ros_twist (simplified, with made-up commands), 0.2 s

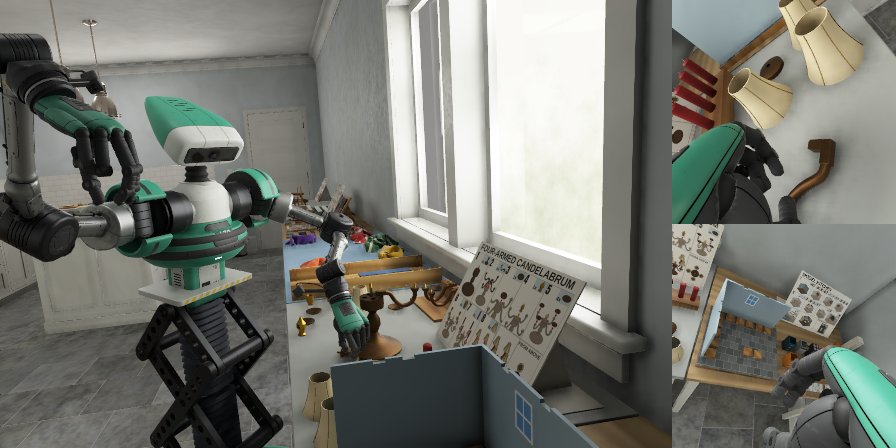R 464 -504 510, -1 0 -100, 96 27 -1, 27, tips 15 26 124, 24 68 126, 7 68 126, -10 40 67, -21 39 59. L 481 36 32, -1 6 -100, -83 56 4, 11, tips 17 -29 106, 17 -66 108, 6 -43 74, -10 -40 66, -21 -39 60. Base. Camera 1044 -833 538, -54 83 -16, 84 54 -8

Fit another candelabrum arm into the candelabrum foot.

right_twist: {linear: {x: 0.000, y: 0.000, z: 0.000}, angular: {x: 0.00, y: 0.00, z: 0.00}}
right_gripper: {position: 0.027}
right_thumb: {thumb_x: 0.000, thumb_y: 0.000, thumb_z: 0.000}
right_index: {index_x: 0.000, index_y: 0.000, index_z: 0.000}
right_middle: {middle_x: 0.000, middle_y: 0.000, middle_z: 0.000}
right_ring: {ring_x: 0.000, ring_y: 0.000, ring_z: 0.000}
right_little: {little_x: 0.000, little_y: 0.000, little_z: 0.000}
left_twist: {linear: {x: 0.002, y: -0.001, z: -0.014}, angular: {x: -0.02, y: 0.07, z: 0.02}}
left_gripper: {position: 0.011}
left_thumb: {thumb_x: 0.000, thumb_y: 0.000, thumb_z: 0.000}
left_index: {index_x: 0.000, index_y: 0.000, index_z: 0.000}
left_middle: {middle_x: 0.000, middle_y: 0.000, middle_z: 0.000}
left_ring: {ring_x: 0.000, ring_y: 0.000, ring_z: 0.000}
left_little: {little_x: 0.000, little_y: 0.000, little_z: 0.000}
cmd_vel: {linear: {x: 0.000, y: 0.000}, angular: {z: 0.00}}
